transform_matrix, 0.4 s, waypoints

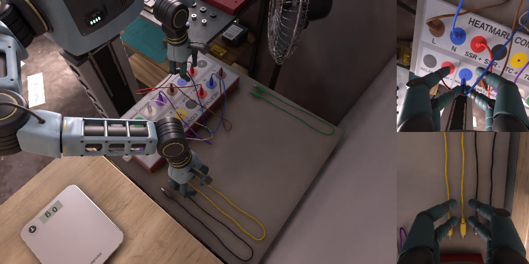R 558 -174 35, 21 0 -98, 0 -100 0, 19, tips 19 -17 131, 19 17 131, -19 17 131, -19 -17 131. L 312 85 104, 2 10 -99, 34 -94 -9, 44, tips 19 30 131, 19 -30 131, -19 -8 126, -19 9 126. Base. Camera 745 -328 751, -34 35 -87, 77 64 -4
right matrix: 0.978 -0.002 0.210 0.558 -0.002 -1.000 -0.002 -0.174 0.210 0.002 -0.978 0.035; gripper: 0.019; thumb: 0.019 -0.017 0.131; index: 0.019 0.017 0.131; middle: -0.019 0.017 0.131; ring: -0.019 -0.017 0.131
left matrix: 0.941 0.338 0.020 0.312 0.334 -0.937 0.102 0.085 0.054 -0.089 -0.995 0.104; gripper: 0.044; thumb: 0.019 0.030 0.131; index: 0.019 -0.030 0.131; middle: -0.019 -0.008 0.126; ring: -0.019 0.009 0.126
base: 0.000 0.000 0.000

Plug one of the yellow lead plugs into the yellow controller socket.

right matrix: 0.978 -0.002 0.210 0.557 -0.002 -1.000 -0.003 -0.174 0.210 0.002 -0.978 0.024; thumb: 0.019 -0.018 0.131; index: 0.019 0.018 0.131
left matrix: 0.939 0.340 0.045 0.314 0.338 -0.940 0.053 0.085 0.060 -0.035 -0.998 0.096; gripper: 0.043; thumb: 0.019 0.029 0.131; middle: -0.019 0.009 0.116; ring: -0.019 -0.008 0.116
